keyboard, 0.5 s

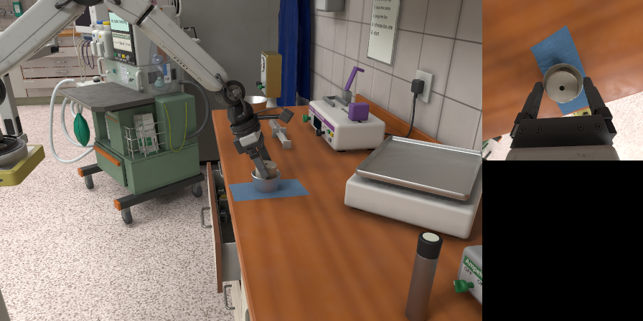R 51 375 846, 42 91 -6, -15 0 -99, 64. Camera 1337, -1 39 92, 100 2 0

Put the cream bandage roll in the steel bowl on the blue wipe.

> a8 r57 w1
